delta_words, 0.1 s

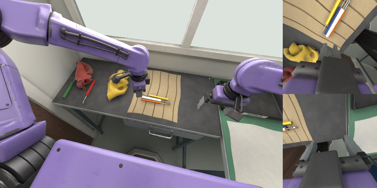R 293 436 200, 0 100 0, 98 0 -22, 94. L -12 471 302, 0 100 1, 11 1 -99, 21. Base. Head 12 58. Camera 1358, 0 85 53, 100 0 0

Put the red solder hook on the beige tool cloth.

R right 0 L left 53 up 4 away 1 tipnear 1 ccw 12 open 3 B500500500
